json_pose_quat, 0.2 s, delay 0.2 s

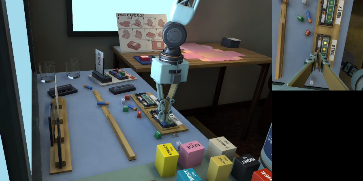R 586 -88 914, 0 0 -100, -95 -33 0, 4. Base. Camera 771 754 1402, -7 -91 -41, -100 5 7
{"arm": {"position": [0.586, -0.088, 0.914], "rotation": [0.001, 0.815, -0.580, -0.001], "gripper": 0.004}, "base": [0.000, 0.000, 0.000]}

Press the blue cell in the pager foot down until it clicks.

{"arm": {"position": [0.585, -0.088, 0.906], "rotation": [0.000, 0.814, -0.580, -0.001], "gripper": 0.001}}
